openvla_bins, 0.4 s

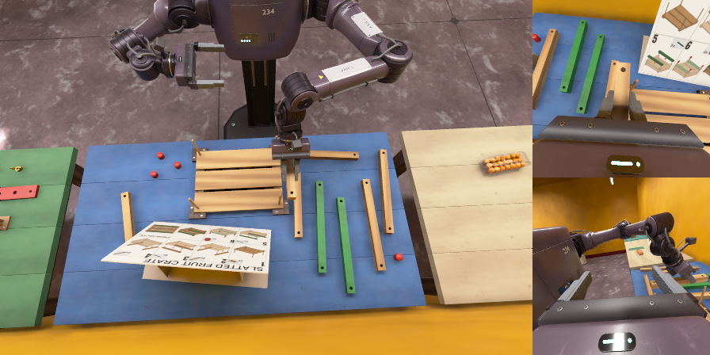R -132 -320 782, 100 -2 7, 4 96 -29, 110. L 76 -2 859, 4 86 51, -100 5 0, 25. Base. Camera 975, -1 -35 -94

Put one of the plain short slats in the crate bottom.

128 128 128 128 128 128 255 123 124 127 128 128 128 0 128 128 128
